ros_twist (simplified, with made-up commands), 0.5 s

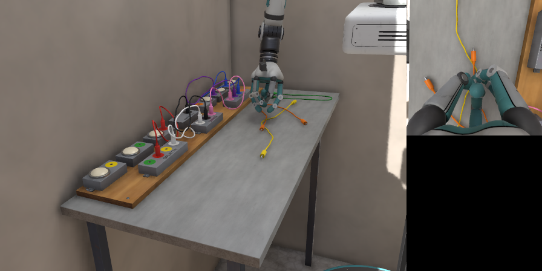R 425 -100 61, -4 42 -91, 67 -66 -34, 21, tips 0 19 115, 0 1 130, 10 13 147, 14 -14 90, -16 -5 147. Base. Camera 78 1074 473, 41 -83 -38, -91 -42 -5

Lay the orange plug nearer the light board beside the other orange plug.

twist: {linear: {x: -0.012, y: 0.095, z: -0.060}, angular: {x: 0.00, y: 0.01, z: 0.04}}
gripper: {position: 0.028}
thumb: {thumb_x: 0.000, thumb_y: 0.000, thumb_z: 0.000}
index: {index_x: 0.000, index_y: 0.000, index_z: 0.000}
middle: {middle_x: 0.000, middle_y: 0.000, middle_z: 0.000}
ring: {ring_x: 0.000, ring_y: 0.000, ring_z: 0.000}
little: {little_x: 0.000, little_y: 0.000, little_z: 0.000}
cmd_vel: {linear: {x: 0.000, y: 0.000}, angular: {z: 0.000}}
